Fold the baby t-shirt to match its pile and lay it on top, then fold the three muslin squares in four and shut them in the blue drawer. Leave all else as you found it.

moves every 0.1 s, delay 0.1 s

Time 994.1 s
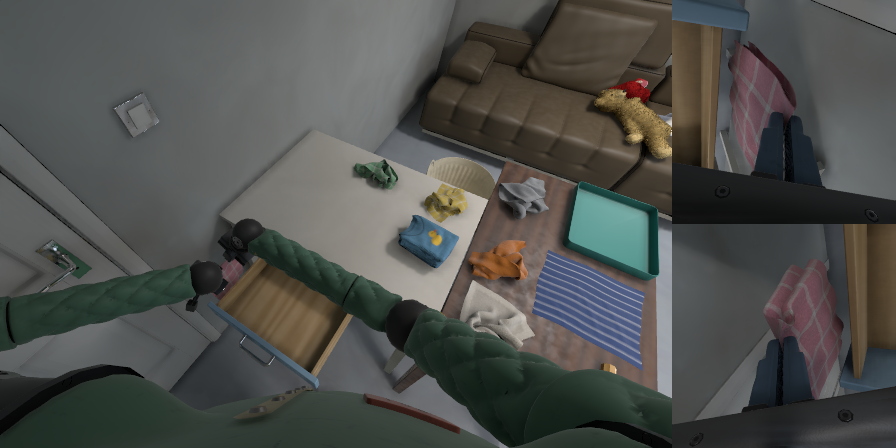C554 R409722374448585512570550449002e543665297 L397722356468585542425450543004e325616269 E506553

R507503496 L506503496
R511508493 L511508493
R514511490 L514511490
R517514488 L517513488
R518514488 L518514488
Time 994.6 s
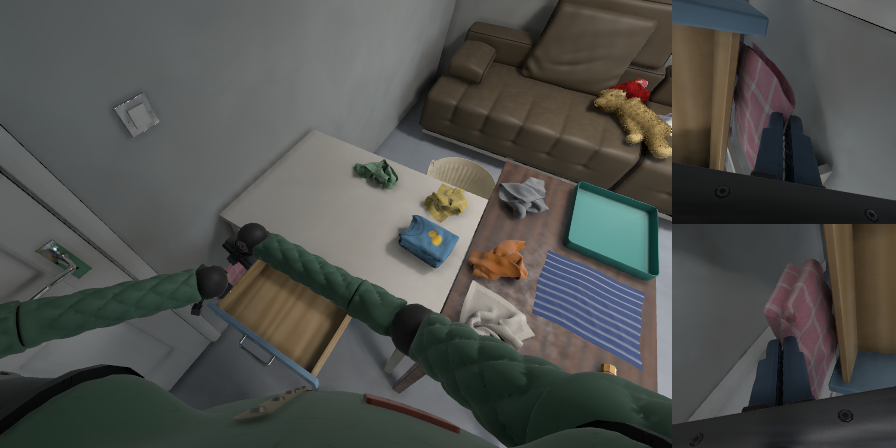C554 R413726371448585512570550449002e548668293 L402727353468585542425450543004e328621268 E506553

R517514489500500500500 L518515488e511517503
R517516489 L517515489
R515514490 L515514490
R514513491 L514513490
R513512491 L513513491
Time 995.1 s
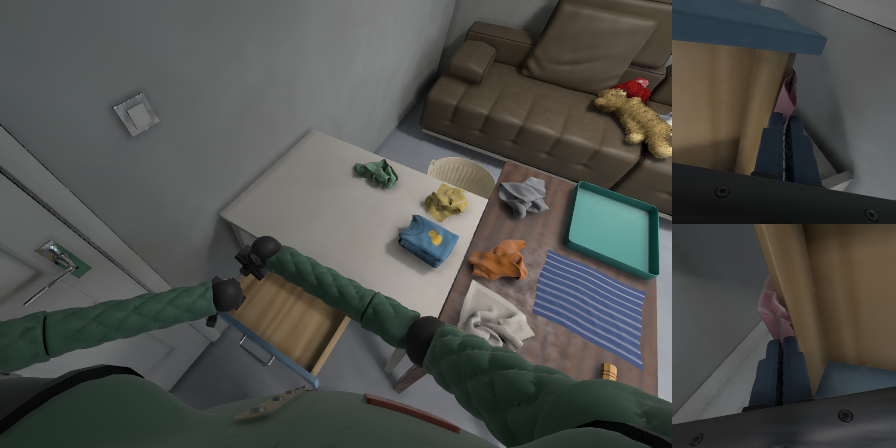C554 R421734366448585512570550449002e555672288 L410735348468585542425450543004e333629268 E506553

R513513491 L513513491
R513513491501500501500 L513513491501500501500
R514514491 L513513492
R513513492 L513513491
R513513492500500501500 L513513491
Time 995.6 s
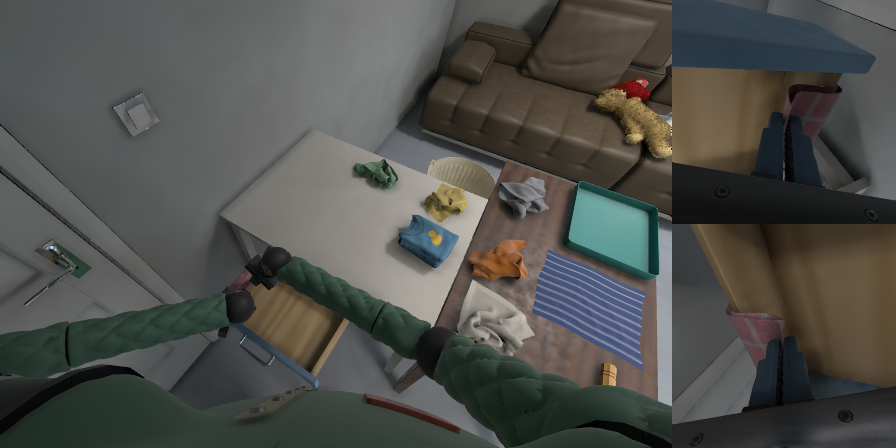C554 R428742361447584512570551450002e560674283 L417742344467584543425449542004e339637267 E506553

R513515492 L513515491500500501500
R513516492 L512516492
R512515492501501501500 L513515492501500501500
R512515492 L511514492e513512502
R512513491501500501500 L512513492
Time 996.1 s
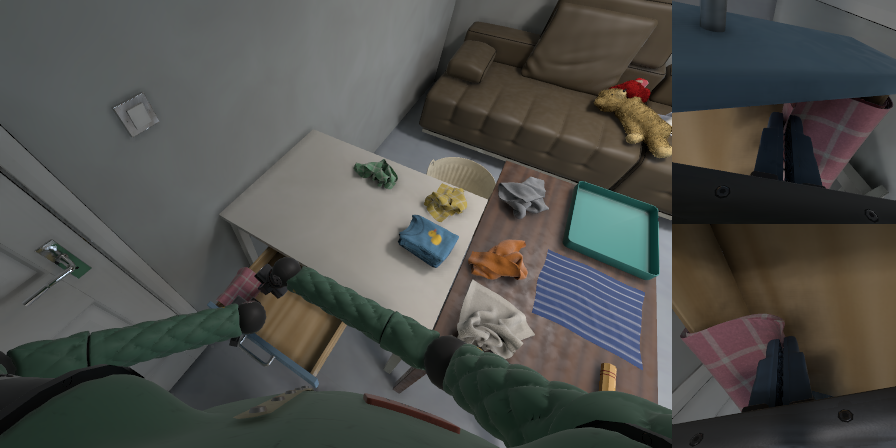C554 R433750358447584513569552449002e563676279 L422750341466584543426448542004e344643266 E506553

R512509492 L511509492
R512506492 L513506491500499501500
R513503491 L514503491
R514502491 L513502491500500500500
R515502490e512500498 L514502490
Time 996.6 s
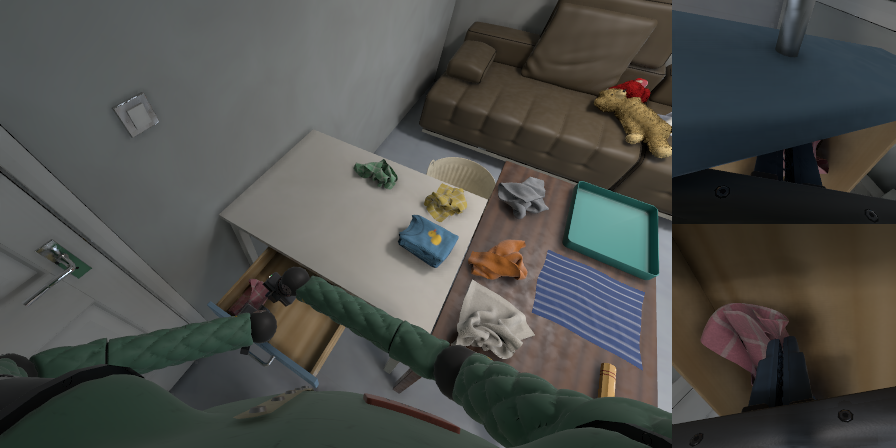C554 R440756353446583513569553450002e570678274 L429756336465583544426447541004e350649265 E506553

R514500491 L515501490
R515501491 L515501491
R513501491 L513501491
R512500492 L513500491
R512500493 L512500492
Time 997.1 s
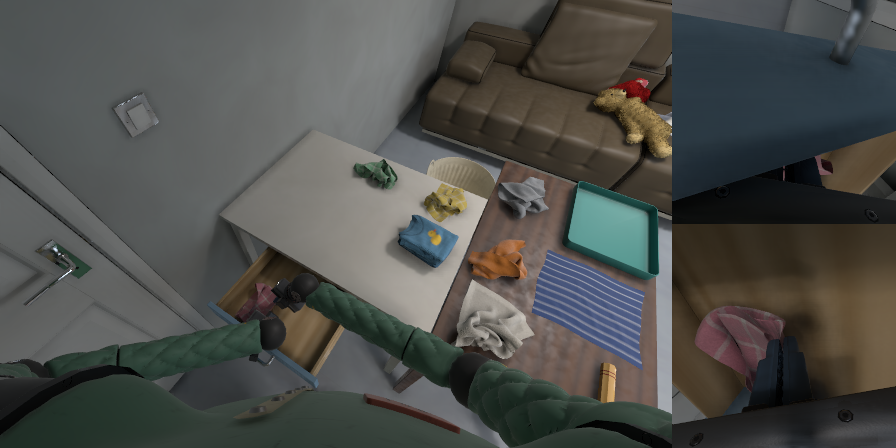C554 R446757349446583513569553450002e576678272 L435757332465583544426447541004e353653264 E506553

R510499493 L509500494
R507499495 L506500496
R505500497 L505499497e502501504
hold
hold
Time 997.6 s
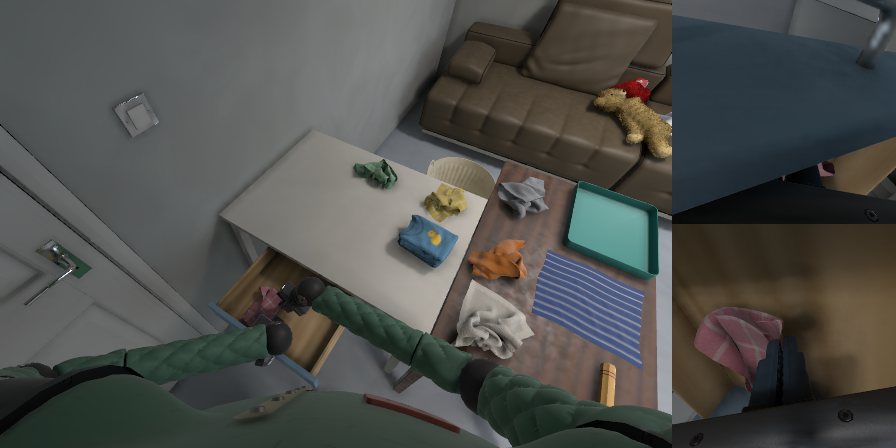C554 R451757347446583513569553450002e580679269 L439758330466583544426447541004e355655264 E506553

hold
hold
R500494499 L500495499
R499489500500500499500 L499490500500500499500
R498483501499500498500 L498483501499500498500
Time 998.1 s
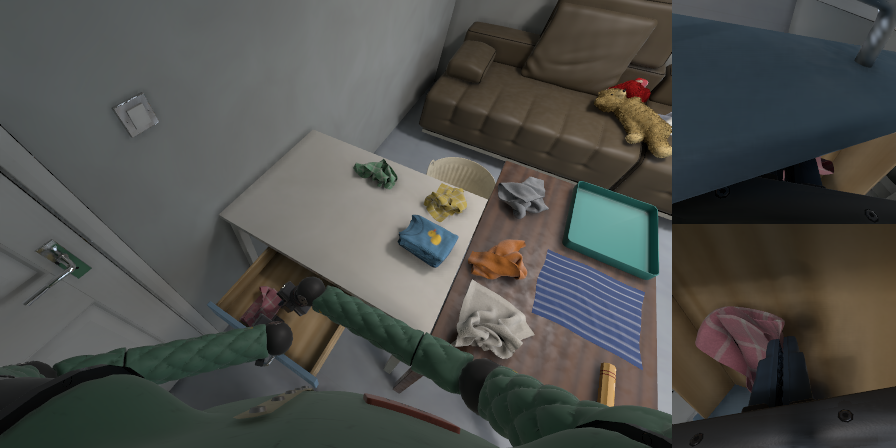C554 R451756347446583513569552450002e580679269 L439756330466583544425448541004e354654264 E506553

R496478502498500498500 L496478502499500498500
R495474502498500497500 L495474502498500498500
R494472503498499497500e496495515 L494472503498501497500
R494472503498499497500e495494517 L493472504498501497500
R494472504498499497500 L493474504498500497500
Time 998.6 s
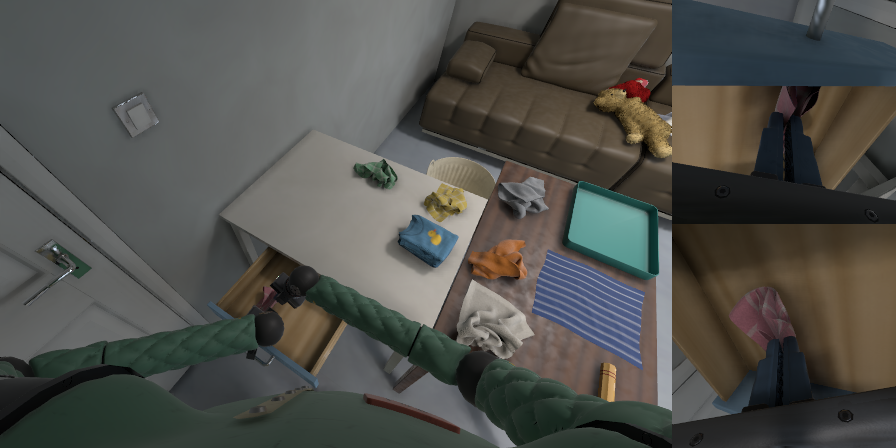C554 R448743349451586510572547449002e579677274 L436743332471586541423453544004e346646264 E506553

R492475504498500497500 L492475504498500497500
R490476506498500497500 L491476505498500497500e484481507
R488475507498500496500 L488475507498500497500
R486475509498499496500 L486475509498501496500
R484476510498499496500 L485477510497501496500
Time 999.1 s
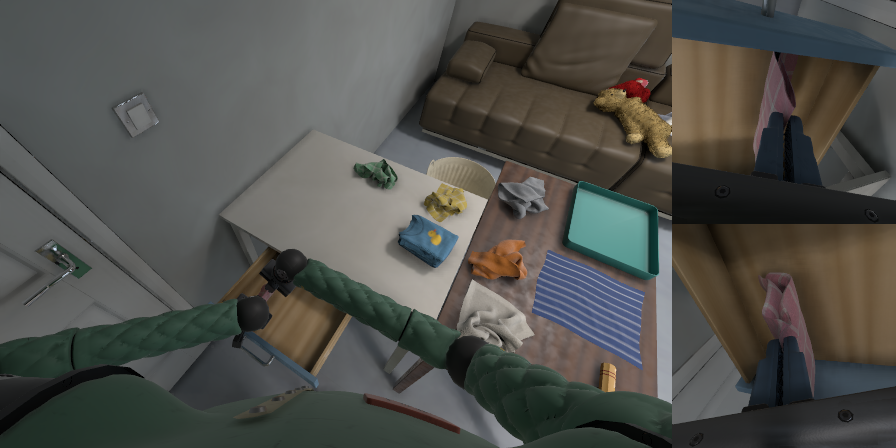C554 R442731352456590506575540447002e573674282 L431730335477590538421460546004e337636266 E506553

R484478510498500496500 L484479510497500496500
R485483509498500497500 L484483509498500497500
R485487509498499497500 L484487509499500498500
R484491509 L484491510499500498500
R484494510499500498500 L484494510499500498500
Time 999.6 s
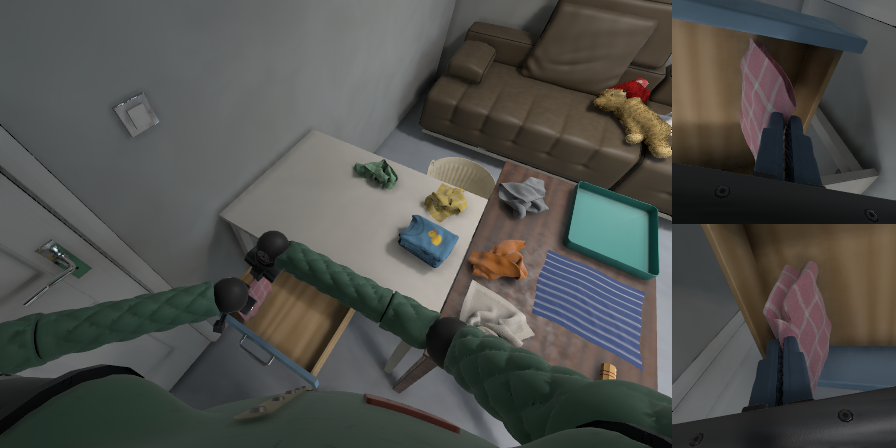C554 R434723357462592503578534447002e565671289 L423723340481592534419466547004e331627267 E506553

R483495510 L483496510499501498500
R485496509499500499500 L484496509499501499500
R488496507500500499500 L487497508499500499500
R492497505500500499500 L492497505
L497498501
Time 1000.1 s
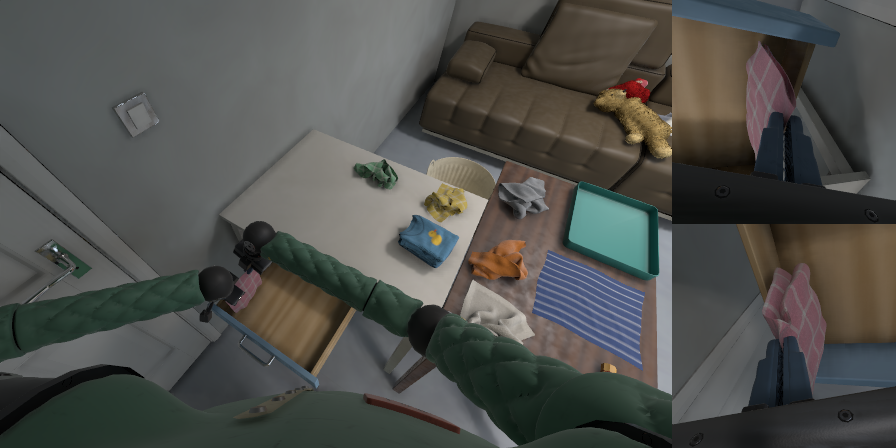C554 R426722362464593501578531446002e554668295 L415722345484593533418469549004e326619267 E506553

R500498500 L500498499
hold
R501498499
hold
hold
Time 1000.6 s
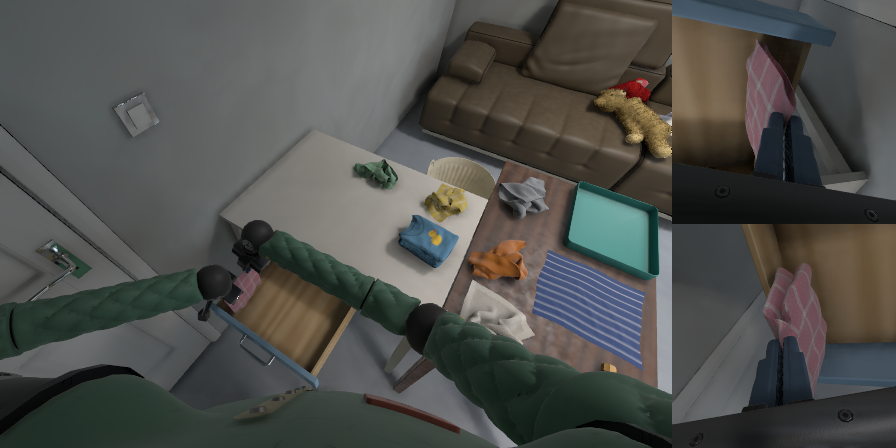C554 R426722363464593501578531446002e553668296 L414722346484593533418469549004e326618267 E506553

hold
hold
hold
hold
hold
